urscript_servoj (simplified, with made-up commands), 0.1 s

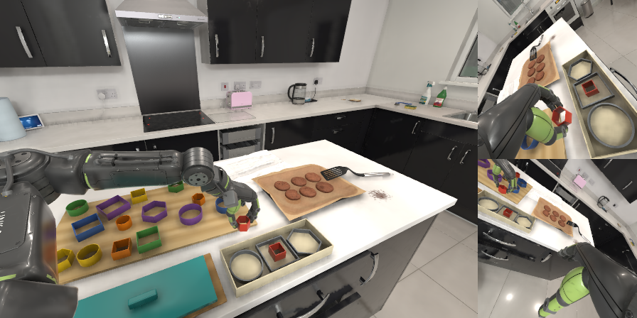R joints 84 55 -42 106 -88 95 -170, 449 -230 1198, 0 0 -100, 76 65 0, 96, tips 15 -12 123, 21 106 124, 4 106 125, -13 107 122, -28 104 102. L joints 119 70 -116 120 82 -52 28, 458 253 1040, 0 0 -100, -90 43 0, 30, tips 15 -24 124, 24 -69 125, 7 -69 125, -10 -43 56, -22 -41 51. Torso joints 443. Base. Camera 101 48 1441, 76 46 -46, 52 -86 0
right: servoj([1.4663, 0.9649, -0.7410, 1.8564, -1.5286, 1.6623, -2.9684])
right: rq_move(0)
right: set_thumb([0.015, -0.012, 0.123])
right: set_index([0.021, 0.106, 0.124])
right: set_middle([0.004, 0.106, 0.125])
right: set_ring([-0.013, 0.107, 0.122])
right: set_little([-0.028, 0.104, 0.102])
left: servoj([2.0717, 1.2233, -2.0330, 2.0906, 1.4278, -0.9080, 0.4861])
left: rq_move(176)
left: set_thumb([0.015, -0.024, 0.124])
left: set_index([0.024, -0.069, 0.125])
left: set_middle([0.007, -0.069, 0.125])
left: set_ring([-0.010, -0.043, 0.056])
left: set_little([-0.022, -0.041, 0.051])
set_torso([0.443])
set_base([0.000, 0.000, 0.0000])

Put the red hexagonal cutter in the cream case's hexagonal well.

left: servoj([2.0123, 1.0571, -1.9968, 2.0169, 1.4181, -0.8614, 0.5540])
left: rq_move(215)
left: set_thumb([0.016, -0.032, 0.123])
left: set_index([0.024, -0.066, 0.125])
left: set_middle([0.007, -0.066, 0.124])
left: set_ring([-0.010, -0.043, 0.055])
left: set_little([-0.021, -0.041, 0.051])
set_base([0.000, 0.000, 0.0001])
